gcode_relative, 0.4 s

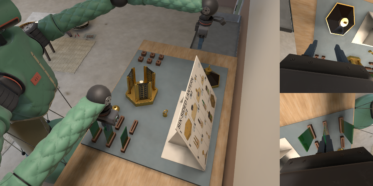R 561 -326 130, 0 0 -100, -94 34 0, 2. L 1030 166 209, 0 0 -100, -34 -94 0, 58. Base. Camera 739 -818 918, -4 66 -75, 100 2 -3

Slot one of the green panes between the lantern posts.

T1 G91 G1 X5.4 Y14.7 Z82.7 A-0.4 B-0.1 C-2.5 S0.0
T2 G91 G1 X-0.4 Y0.1 Z0.4
